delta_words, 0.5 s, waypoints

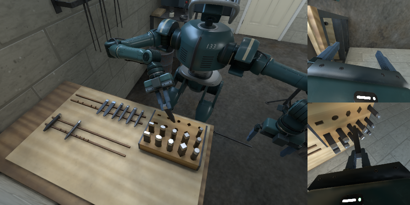R 54 458 394, 28 58 -77, 90 -45 -1, 15. L 446 550 279, 0 100 0, 85 0 -53, 110. Base. Camera 664, 1 74 67, 100 -1 0

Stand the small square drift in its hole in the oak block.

R right 98 down 23 near 29 tipnear 1 ccw 24 tipleft 27 close 15 L right 0 tipaway 0 B500500500
